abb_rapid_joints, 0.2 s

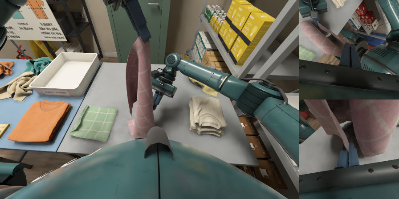R joints 66 15 -77 65 111 -93 -99, 417 5 911, -60 38 -70, 54 84 0, 2. L joints 100 27 -66 89 128 -99 -162, 386 31 1230, -33 -44 -83, -75 -41 52, 2. Torso joints 428. Base. Head 3 51. Camera 105 4 1350, 63 3 -78, 5 -100 0
T_ROB_R: MoveAbsJ [66.4,14.5,-77.2,65.3,111.3,-93.4,-98.8], vmax, fine, tool0;
T_ROB_R: g_MoveTo 1.9;
T_ROB_L: MoveAbsJ [99.5,27.1,-66.0,88.7,128.4,-99.3,-162.4], vmax, fine, tool0;
T_ROB_L: g_MoveTo 1.8;
Set_torso [428.2];
Set_base [0.0,0.0,0.0];
Set_head [3.0,51.1];

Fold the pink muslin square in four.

T_ROB_R: g_MoveTo 0.3;
T_ROB_L: MoveAbsJ [99.6,27.1,-66.0,88.7,128.4,-99.3,-162.5], vmax, fine, tool0;
T_ROB_L: g_MoveTo 0.0;
Set_base [0.0,0.3,0.0];
